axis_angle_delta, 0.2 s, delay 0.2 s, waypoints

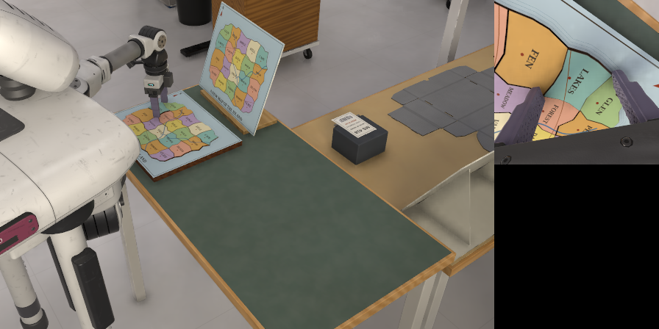R 770 406 31, 0 -1 -100, 86 52 -1, 75. Base. Camera -172 -760 973, 59 51 -62, 65 -76 -1

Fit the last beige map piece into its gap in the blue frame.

position: 0.0 0.0 0.0; gripper: 8.1
base: 0.0 0.0 0.0
